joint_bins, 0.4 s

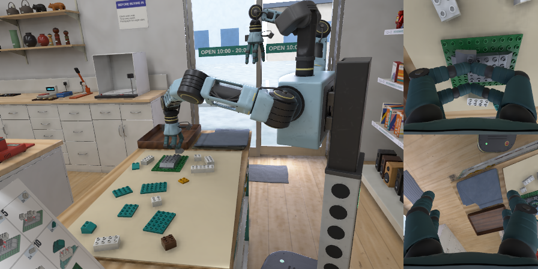R joints 2 140 27 92 -36 107 113, 360 -310 426, 0 0 -100, 0 100 0, 112, tips 19 -66 131, 19 66 131, -19 66 131, -19 -66 131. L joints 109 17 -129 68 -58 69 144, 568 134 69, -2 0 -100, -28 96 0, 0, tips 19 6 109, 19 -7 109, -19 -5 108, -19 6 108. Torso joints 650. Base. Camera -171 1039 518, 52 -80 -31, -85 -53 -6

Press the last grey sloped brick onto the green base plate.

128 128 128 128 128 128 128 255 128 128 128 128 128 128 128 128 128 128 128 128 100 103 139 54 131 148 104 0 128 128 128 128 128 128 128 128 128 128 128 128 128 128 128 128
